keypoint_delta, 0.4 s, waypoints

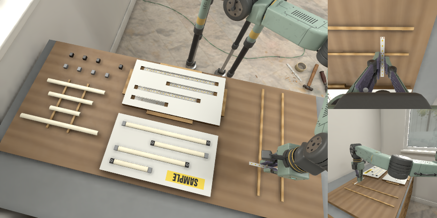R 360 653 65, 0 100 -1, -22 -1 -97, 9. Base. Camera 737, 3 93 37, 100 -3 0

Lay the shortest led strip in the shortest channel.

R377495577499500497500500505 B500500500
